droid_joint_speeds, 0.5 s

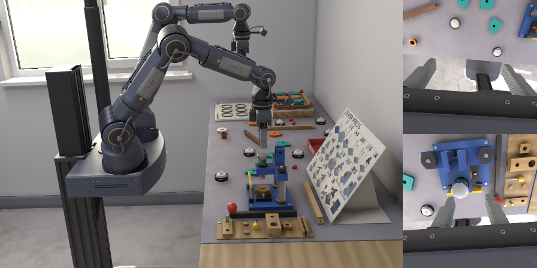R joints -16 40 -8 79 -16 65 18, 542 -149 235, 0 0 -100, 0 -100 0, 50. L joints -12 23 0 70 -20 91 12, 497 219 411, 0 0 -100, 0 -100 0, 110. Torso joints 578. Base. Camera 408 -1522 772, -5 94 -34, 100 4 -5

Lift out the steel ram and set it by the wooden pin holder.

[-0.03, 0.07, 0.00, 0.03, 0.00, -0.08, 0.06, 0.55, 0.00, 0.00, 0.00, 0.00, 0.00, 0.00, 0.00, 0.00, 0.000, 0.000, 0.000, 0.000]
